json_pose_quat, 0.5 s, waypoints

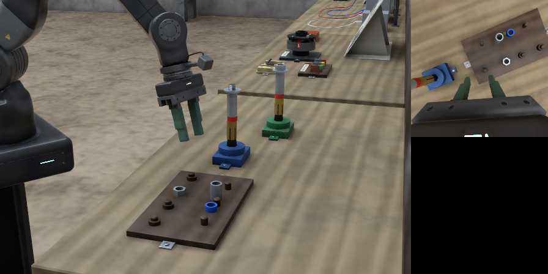R 425 300 111, 26 7 -96, 34 -94 2, 42. Camera 1432 -344 538, -78 53 -34, 56 83 -1
{"arm": {"position": [0.425, 0.300, 0.111], "rotation": [0.012, -0.976, -0.170, -0.136], "gripper": 0.042}}

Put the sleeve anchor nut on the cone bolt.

{"arm": {"position": [0.497, 0.223, 0.038], "rotation": [0.000, -0.994, -0.107, -0.001]}}
